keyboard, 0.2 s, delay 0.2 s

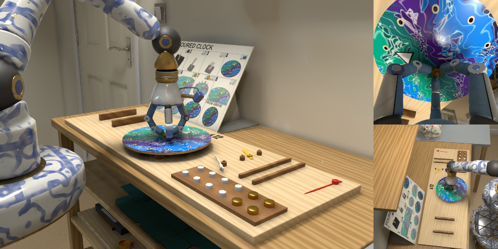R -53 309 960, -1 100 -1, -81 -1 -58, 22, tips 0 -18 132, 18 7 132, -17 10 132. Base. Camera 355, 0 28 96, 100 1 0

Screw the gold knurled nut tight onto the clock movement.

> q24 j1 z8 thumb 0 -1 0 index 0 1 0
